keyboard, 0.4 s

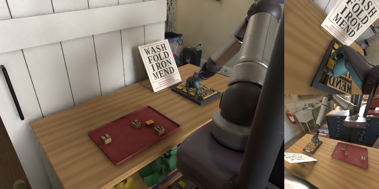R 264 599 1064, 3 100 3, -58 0 81, 25, tips 16 20 124, 16 73 126, 7 45 63, -10 43 56, -22 41 51. Base. Camera 636, -2 49 87, 100 3 0

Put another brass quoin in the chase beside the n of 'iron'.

> d8 r11 s8 k4 e1 l3 z3 middle 0 -1 1
